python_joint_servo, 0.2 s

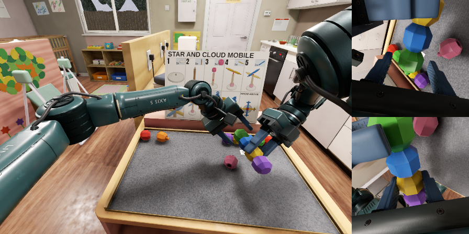R joints 123 -15 146 81 60 103 -55, 451 -174 124, -40 62 -67, 11 -70 -71, 40. L joints 91 9 -88 74 -76 49 -109, 531 -150 130, 12 -70 -71, -15 69 -71, 64. Torso joints 285. Base. Camera 119 9 435, 85 9 -53, 11 -99 0
right.servo_j([2.146, -0.257, 2.547, 1.416, 1.040, 1.799, -0.954])
right.gripper.move(0.040)
left.servo_j([1.580, 0.157, -1.528, 1.288, -1.329, 0.863, -1.898])
left.gripper.move(0.064)
torso.move(0.285)
base.move(0.000, 0.000, 0.000)

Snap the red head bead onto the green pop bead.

right.servo_j([2.147, -0.258, 2.547, 1.416, 1.041, 1.798, -0.954])
right.gripper.move(0.026)
left.servo_j([1.609, 0.221, -1.516, 1.336, -1.306, 0.909, -1.853])
